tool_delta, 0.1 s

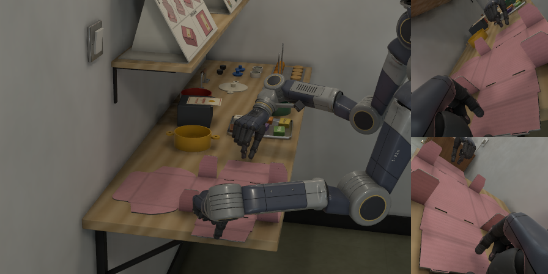R 140 764 1835, -20 94 -29, -53 -35 -77, 15, tips 15 25 124, 15 68 125, 6 44 75, -10 40 66, -21 39 60. L 40 764 1395, -6 94 35, 15 35 -92, 15, tips 15 -26 124, 15 -68 125, 6 -44 74, -10 -40 66, -22 -39 60. Base. Camera 799, 1 36 93, 100 -2 0

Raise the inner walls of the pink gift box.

R502499512501500500501t500500500i500500500m500500500l501500499 L502500511499500500500t501499500i500500500m500501500r500500500l501500500 B500500500
